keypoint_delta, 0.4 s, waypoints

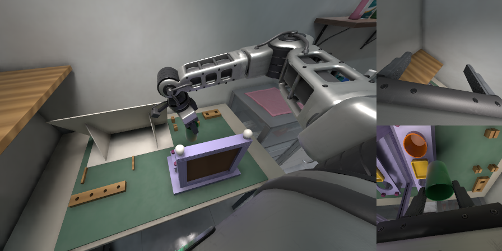R 13 354 344, 30 94 16, -45 -1 89, 54. L -364 -231 283, -64 45 62, 70 0 72, 110. Base. Head -29 46. Camera 574, 0 72 70, 100 0 0

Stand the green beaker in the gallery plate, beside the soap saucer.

R584515507473499455546500461 L500500500 B500500500
